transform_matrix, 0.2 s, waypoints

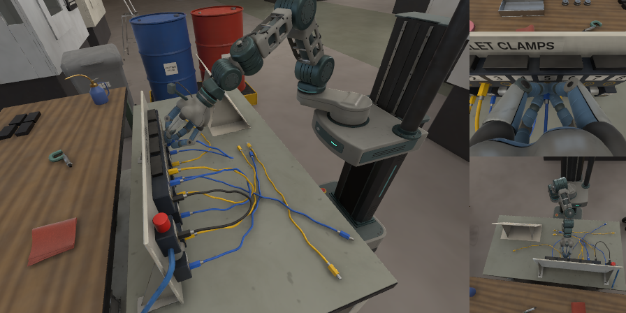R 744 24 217, 76 2 -65, -44 -72 -53, 6, tips 0 -9 155, 10 0 156, 0 17 156, -21 0 158. Base. Camera 693 653 632, -18 -74 -65, -96 28 -6
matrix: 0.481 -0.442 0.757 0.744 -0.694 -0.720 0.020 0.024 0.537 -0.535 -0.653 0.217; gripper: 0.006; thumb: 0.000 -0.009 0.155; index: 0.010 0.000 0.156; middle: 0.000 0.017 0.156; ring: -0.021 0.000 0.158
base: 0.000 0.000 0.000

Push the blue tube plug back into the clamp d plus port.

matrix: 0.471 -0.433 0.768 0.740 -0.693 -0.721 0.019 0.023 0.546 -0.541 -0.640 0.216; gripper: 0.000; thumb: 0.000 0.002 0.149; index: -0.009 0.000 0.144; middle: 0.000 -0.003 0.145; ring: 0.004 0.000 0.145
